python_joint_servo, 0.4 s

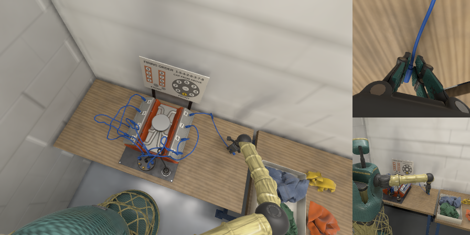R joints 89 60 53 74 101 53 -39, 751 -623 57, 2 0 -100, 76 -65 1, 15. Torso joints 823. Base. Camera 326 -241 1303, 40 6 -91, 28 -96 6
arm.servo_j([1.556, 1.050, 0.931, 1.294, 1.763, 0.929, -0.683])
arm.gripper.move(0.015)
torso.move(0.823)
base.move(0.000, 0.000, 0.000)

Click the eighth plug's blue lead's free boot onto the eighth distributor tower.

arm.servo_j([1.696, 1.112, 0.954, 1.440, 1.745, 0.959, -0.546])
arm.gripper.move(0.000)
